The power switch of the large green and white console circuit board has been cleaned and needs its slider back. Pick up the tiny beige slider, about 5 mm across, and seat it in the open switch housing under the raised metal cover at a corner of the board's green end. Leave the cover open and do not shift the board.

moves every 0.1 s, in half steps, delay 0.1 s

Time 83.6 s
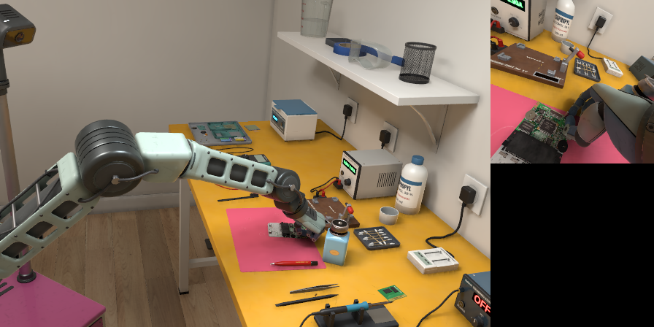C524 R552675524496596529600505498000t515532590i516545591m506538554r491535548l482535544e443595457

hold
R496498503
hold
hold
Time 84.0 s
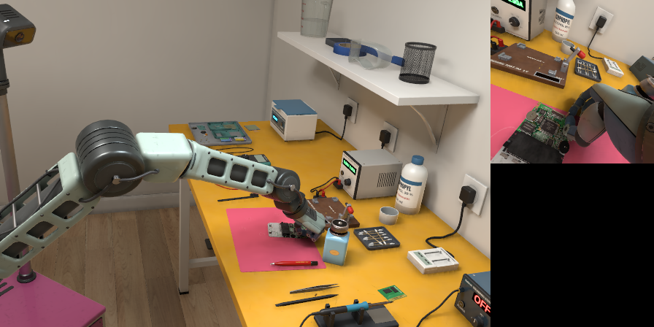C524 R552675524496596529600505497000t515532590i516545591m506538554r491535548l482535544e443595458

hold
R498496500
R498496498
hold
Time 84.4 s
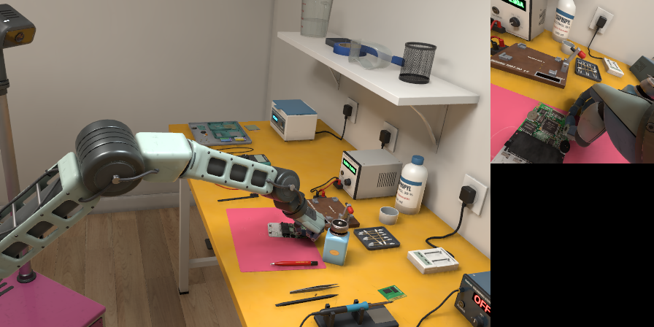C524 R552675524496596529600505498000t515532590i516545591m506538554r491535548l482535544e443595458

hold
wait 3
R498496502
R498498502
R498498502
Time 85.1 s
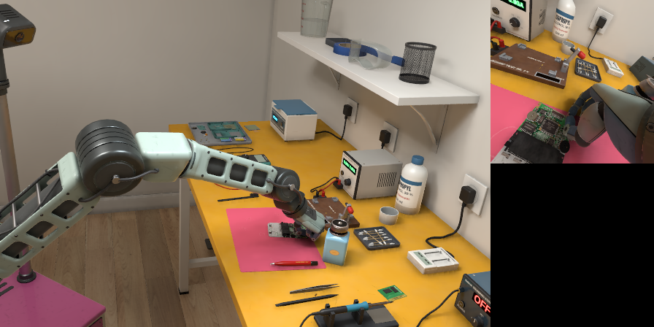C524 R552675525496596529600505498000t515532590i516545591m506538554r491535548l482535544e443595458

hold
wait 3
R498498498
R499496496
R499496496
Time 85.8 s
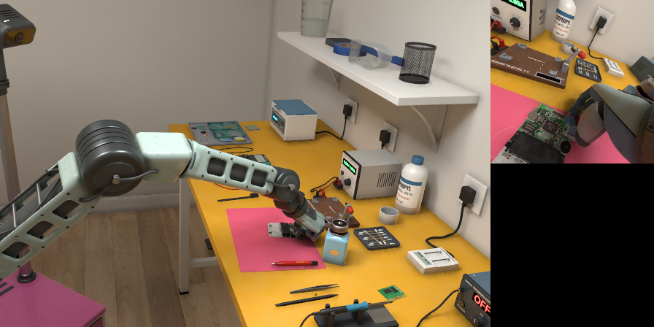C524 R552675525496596529600505498000t515532590i516545591m506538554r491535548l482535544e443595458

hold
hold
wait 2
R498498500
R498498502
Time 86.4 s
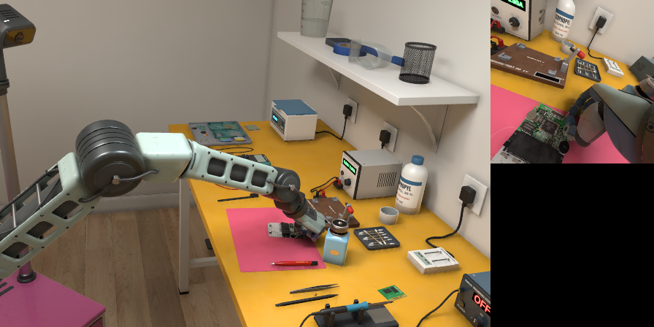C524 R552675524496596529600505498000t515532590i516545591m506538554r491535548l482535544e443595458

hold
hold
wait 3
Rt501502499i500498499
Rt501500500i500499500
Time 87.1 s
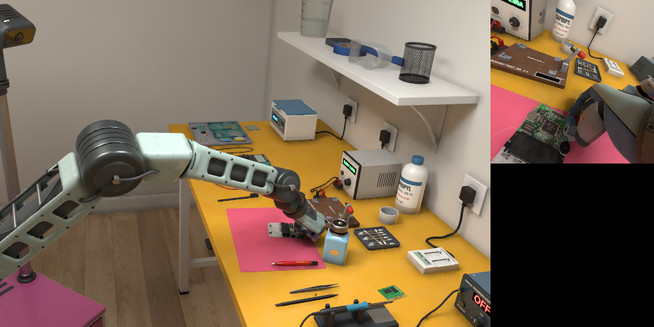C524 R552675524496596529600505498000t515532590i516545591m506538554r491535548l482535544e443596458

Rt500498500i500502500
Rt500497500i500503500
Ri500504500
Ri499503500m500499504r500499503l500498502
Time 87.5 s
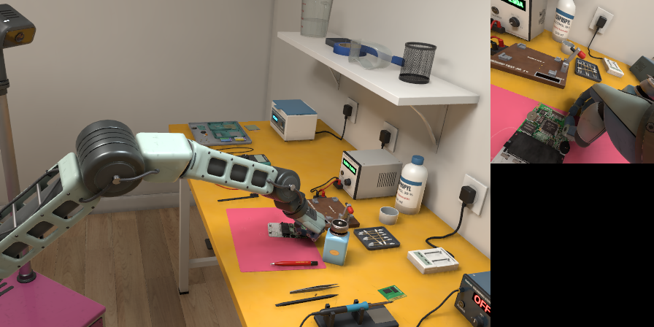C524 R552675524496596529600505498000t515530591i516547591m506538554r491535548l482535544e443596458

Ri499502500m500499506r500499504l500498503
Rm500499506r500499503l500499502
Rm500500505r500500502l501500504
Rm500500502r500500502
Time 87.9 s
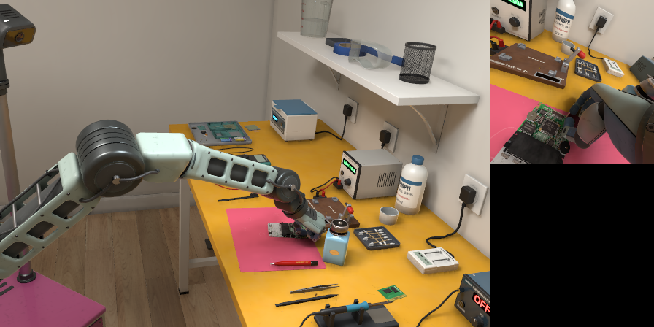C524 R552675524496596529600505498002t515529591i515550592m506536559r491534552l482533546e443596458

Rt499500500m499500502
Rr500500502
Rr500500502l500500501
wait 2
R498496498
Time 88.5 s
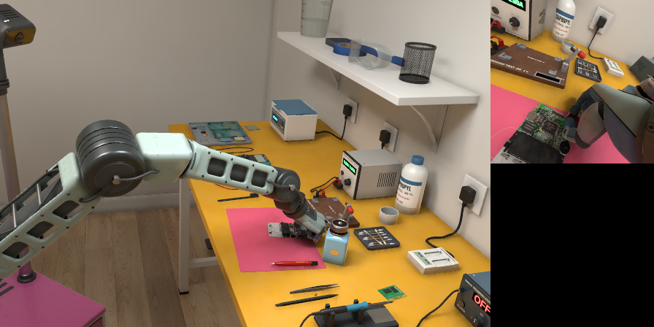C524 R552675524496596529600505498002t514528591i515550592m505536562r492534555l482533550e443596458

R497494494
R497492490
R498490488
R498490486
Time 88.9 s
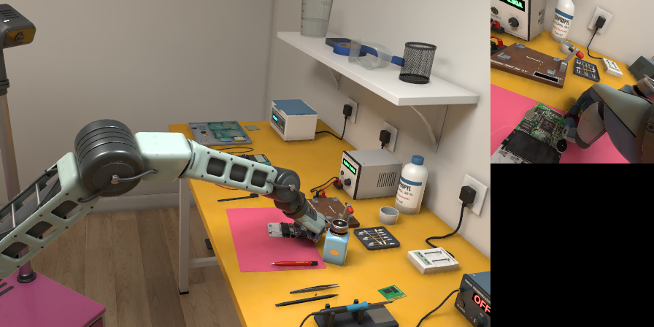C524 R552674523496596529600505498002t514528591i515550592m505536562r492534555l482533550e442595457

R498492486
Re501500490
hold
hold
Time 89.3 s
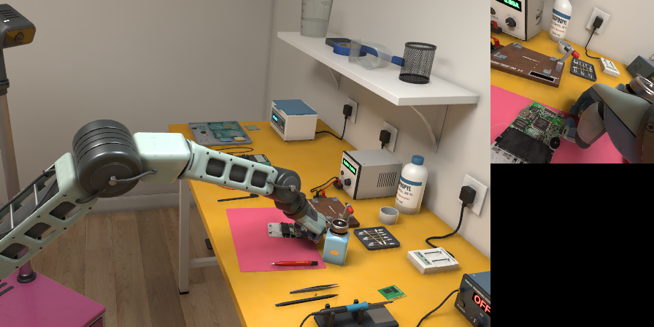C524 R552673521496596529600505498002t514528591i515550592m505536562r492534555l482533550e442595455

hold
hold
R499500504501502506500
R499500508500502512500
R498502512500500514500
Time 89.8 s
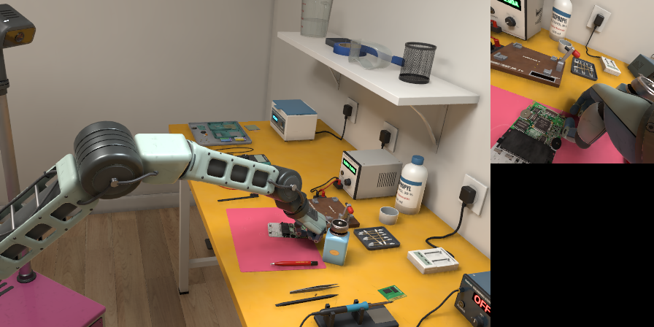C524 R552674522493595529600508497002t514528591i515550592m505536562r492534555l482533550e443595455

R498502512500500514500
R497502510500500512500
R497502508499500508500
R497498504501500504500
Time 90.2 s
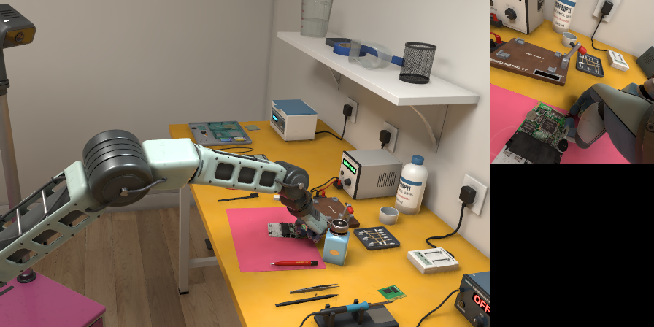C524 R552675524484594529598518497002t514528591i515550592m505536562r492534555l482533550e447599456

hold
hold
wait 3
R496496501
hold
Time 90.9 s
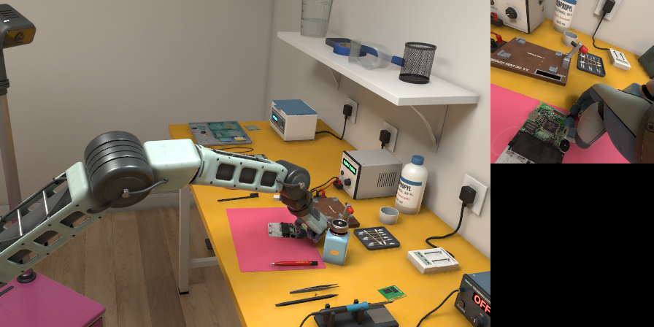C524 R552675524483594529598519497002t514528591i515550592m505536562r492534555l482533550e447600456

R494496499
R494498499500498500500
hold
R496498501
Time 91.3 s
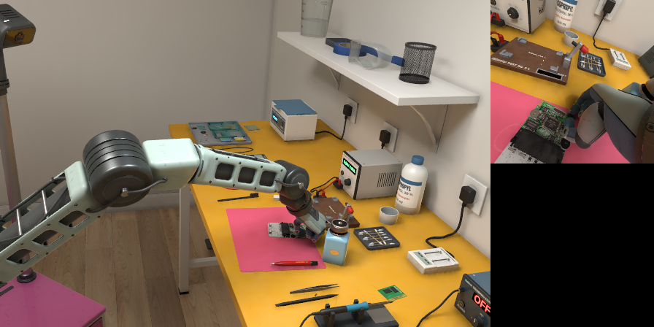C524 R551675524482594529598519498002t514528591i515550592m505536562r492534555l482533550e447600456

hold
R496496499500500498500
R498496498
hold
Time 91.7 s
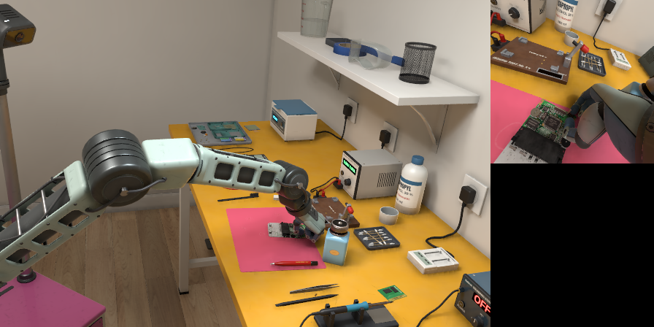C524 R550675524483594529598518498002t514528591i515550592m505536562r492534555l482533550e446599456

hold
hold
R501492496500500498500
R503488492501500494500
R503486492500500488500
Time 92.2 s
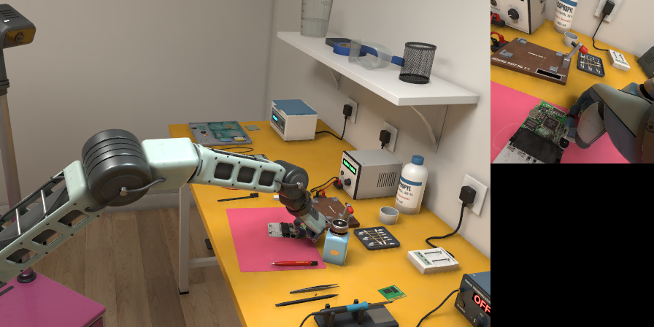C524 R551674524483594529598518498002t514528591i515550592m505536562r492534555l482533550e446599455

R501486492500500484500
R497488496500500486500
R497490496501500490500
hold
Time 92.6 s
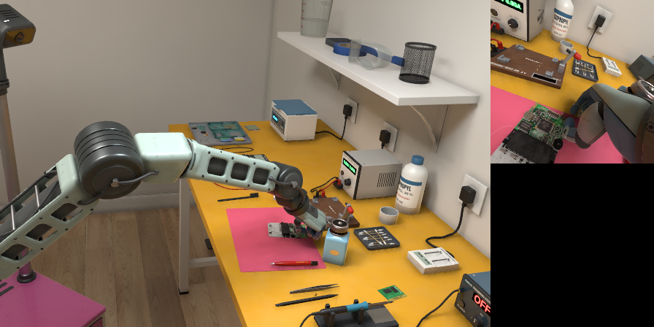C524 R552672523494595529600507498002t514528591i515550592m505536562r492534555l482533550e443595455

hold
hold
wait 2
R489476495498500498500t500491501i499509500
R479452493495500493500t499484500i498517500
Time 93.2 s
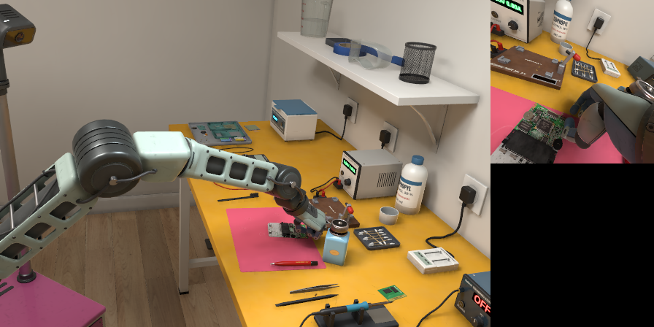C524 R552671522494595529600506498002t514528591i515550592m505536562r492534555l482533550e442595455

R464434489491500481500t498485501i498516500
R452430486488500471500t498489501
R448430485486500468500t499495499
R450438486484500468500e403440541
